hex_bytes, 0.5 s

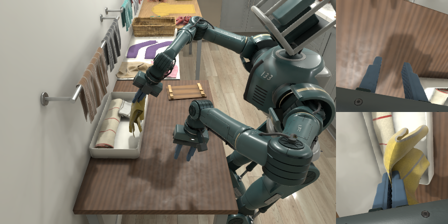R -142 598 866, -57 82 0, 82 57 0, 3. L 41 666 616, -26 97 -1, -97 -26 0, 34. Base. Camera 819, -1 61 80, 100 2 0

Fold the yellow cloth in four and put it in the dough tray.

8046739A0A61800800FFF800800800800800800B0A800800800
